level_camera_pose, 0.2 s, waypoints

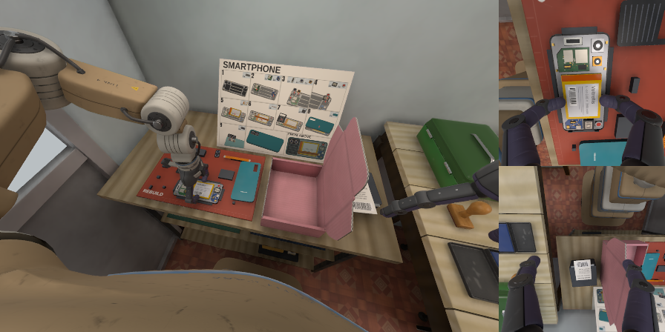R 290 266 91, 0 100 0, -97 0 25, 126, tips 0 -74 146, 0 74 147. L -160 525 289, 1 100 0, 21 0 98, 47, tips 0 33 132, 0 -31 132. Base. Camera 542, 0 80 59, 100 0 0
R572566273500600500403500525126t500500500i500500500 L460631322501600500521500598047t500500500i500500500 B500500500

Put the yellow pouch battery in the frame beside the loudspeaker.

L460630322501600501521499598055t500503504i500496505
